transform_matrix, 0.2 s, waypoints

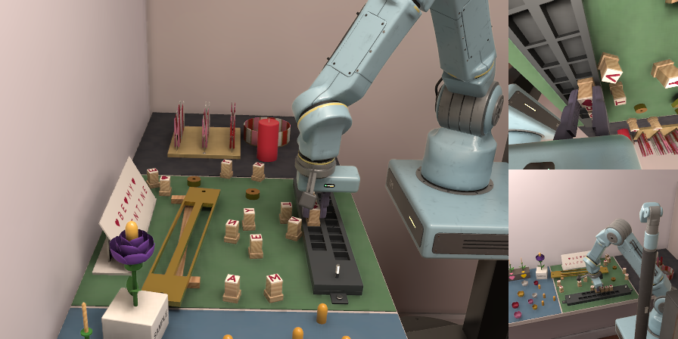R 417 247 46, 1 -15 -99, 100 0 1, 18. Camera 559 1168 540, -4 -91 -41, -100 2 4
matrix: 0.001 1.000 0.009 0.417 0.989 0.001 -0.148 0.247 -0.148 0.009 -0.989 0.046; gripper: 0.018

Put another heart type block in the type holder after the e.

matrix: 0.001 1.000 0.008 0.417 0.989 0.001 -0.147 0.246 -0.147 0.008 -0.989 0.042; gripper: 0.011
